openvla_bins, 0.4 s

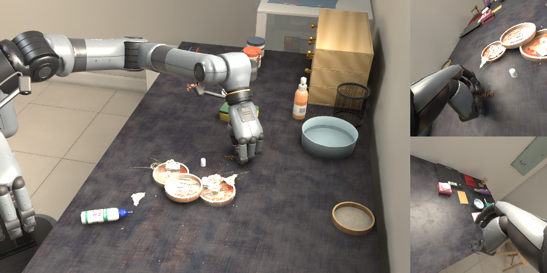R -284 116 693, 0 82 57, 52 49 -70, 43, tips 17 17 123, 26 77 125, 6 77 124, -15 78 121. L 86 55 1121, 0 82 57, -35 -54 77, 0, tips 17 -33 107, 25 -54 109, 6 -44 69, -13 -41 61. Camera 1437, 0 -82 -57

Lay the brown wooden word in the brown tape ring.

128 128 128 128 128 128 115 128 128 128 128 128 128 128 128 128 128 128 128 129 117 120 128 128 128 0 128 128 128 128 128 128 128 128 128 128 128 128
